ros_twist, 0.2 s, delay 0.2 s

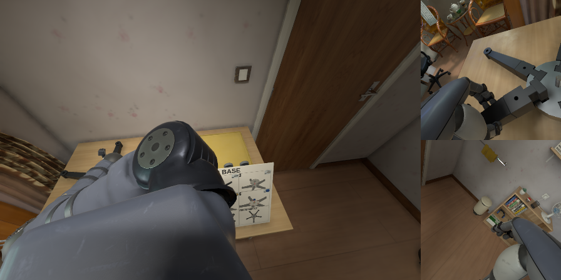R 462 -312 549, 0 0 -100, 100 0 0, 96, tips 15 -12 123, 21 106 124, 4 106 125, -13 107 122, -28 104 102. L -261 502 86, 4 12 -99, 90 42 9, 26, tips 16 -27 124, 24 -68 125, 6 -68 124, -11 -43 56, -22 -42 51. Base. Head 72 48. Camera 75 75 786, 21 63 -74, 95 -32 0

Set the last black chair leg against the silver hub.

right_twist: {linear: {x: 0.000, y: 0.000, z: 0.000}, angular: {x: 0.00, y: 0.00, z: 0.00}}
right_gripper: {position: 0.096}
right_thumb: {thumb_x: 0.000, thumb_y: 0.000, thumb_z: 0.000}
right_index: {index_x: 0.000, index_y: 0.000, index_z: 0.000}
right_middle: {middle_x: 0.000, middle_y: 0.000, middle_z: 0.000}
right_ring: {ring_x: 0.000, ring_y: 0.000, ring_z: 0.000}
right_little: {little_x: 0.000, little_y: 0.000, little_z: 0.000}
left_twist: {linear: {x: 0.000, y: 0.002, z: -0.020}, angular: {x: 0.00, y: 0.00, z: 0.00}}
left_gripper: {position: 0.011}
left_thumb: {thumb_x: 0.000, thumb_y: 0.000, thumb_z: 0.000}
left_index: {index_x: 0.000, index_y: 0.000, index_z: 0.000}
left_middle: {middle_x: 0.000, middle_y: 0.000, middle_z: 0.000}
left_ring: {ring_x: 0.000, ring_y: 0.000, ring_z: 0.000}
left_little: {little_x: 0.000, little_y: 0.000, little_z: 0.000}
cmd_vel: {linear: {x: 0.000, y: 0.000}, angular: {z: 0.00}}
head: {pan: 0.00, tilt: 0.00}
